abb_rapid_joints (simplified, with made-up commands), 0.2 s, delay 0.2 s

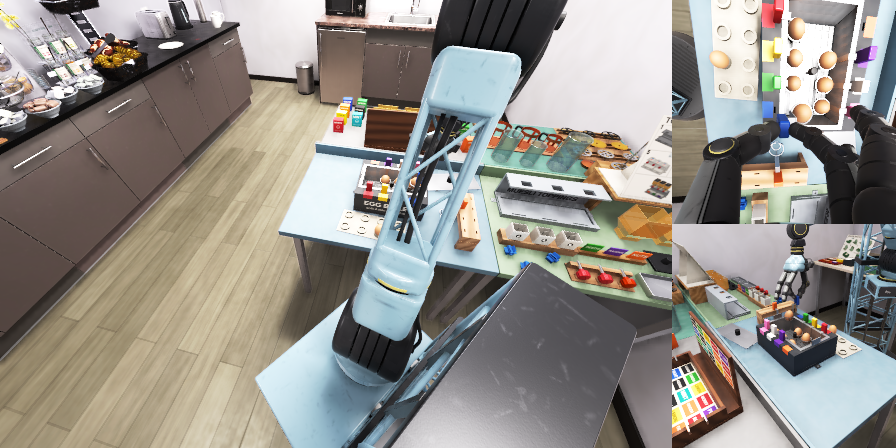R joints 66 23 -1 105 13 48 -21, 350 -576 992, 17 -1 -99, 58 -81 11, 9, tips 0 -17 176, 30 95 176, 0 16 178, -30 95 176. Torso joints 437. Camera -2 152 1583, 48 -41 -77, -65 -76 0
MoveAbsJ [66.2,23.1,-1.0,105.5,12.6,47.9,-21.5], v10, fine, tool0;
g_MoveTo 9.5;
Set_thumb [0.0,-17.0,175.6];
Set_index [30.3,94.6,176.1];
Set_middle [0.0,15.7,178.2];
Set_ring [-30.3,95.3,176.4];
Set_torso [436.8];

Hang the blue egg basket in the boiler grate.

MoveAbsJ [66.8,25.3,-0.6,107.6,13.9,43.5,-23.1], v60, fine, tool0;
g_MoveTo 0.0;
Set_thumb [0.0,-3.3,170.1];
Set_index [30.3,94.3,176.2];
Set_middle [0.0,-6.7,168.4];
Set_ring [-30.3,95.4,176.3];
